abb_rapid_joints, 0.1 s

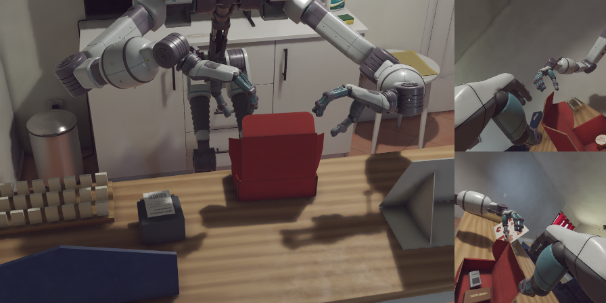R joints 90 49 -46 110 80 -51 -1, 773 -89 1079, 26 37 -89, 55 70 45, 69, tips 21 12 153, 30 102 155, 6 102 154. L joints 83 40 -37 76 140 -66 -78, 832 158 1045, 15 -80 -58, -1 59 -81, 74, tips 21 -11 153, 30 -105 155, 5 -105 155. Torso joints 391. Base. Camera 2258 -396 1902, -83 15 -54, 18 98 0
T_ROB_R: MoveAbsJ [90.3,48.5,-45.8,109.8,79.6,-51.2,-1.3], vmax, fine, tool0;
T_ROB_R: g_MoveTo 69.5;
T_ROB_R: Set_thumb [21.3,12.3,153.3];
T_ROB_R: Set_index [29.9,101.9,154.5];
T_ROB_R: Set_middle [5.7,102.3,154.3];
T_ROB_L: MoveAbsJ [83.1,40.5,-37.2,75.7,140.1,-66.3,-78.4], vmax, fine, tool0;
T_ROB_L: g_MoveTo 74.3;
T_ROB_L: Set_thumb [21.3,-10.5,152.9];
T_ROB_L: Set_index [29.7,-105.3,154.6];
T_ROB_L: Set_middle [5.3,-105.2,154.6];
Set_torso [391.2];
Set_base [0.0,0.0,0.0];

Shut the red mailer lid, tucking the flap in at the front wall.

T_ROB_R: MoveAbsJ [82.1,48.0,-39.4,103.5,99.2,-44.2,-27.7], vmax, fine, tool0;
T_ROB_R: g_MoveTo 75.5;
T_ROB_R: Set_thumb [21.4,9.8,153.3];
T_ROB_R: Set_index [29.8,105.0,154.5];
T_ROB_R: Set_middle [5.6,105.4,154.3];
T_ROB_L: MoveAbsJ [83.1,40.5,-37.2,75.5,140.1,-66.3,-78.4], vmax, fine, tool0;
T_ROB_L: g_MoveTo 74.4;
T_ROB_L: Set_thumb [21.3,-10.2,152.9];
T_ROB_L: Set_index [29.7,-104.8,154.6];
T_ROB_L: Set_middle [5.4,-104.7,154.7];
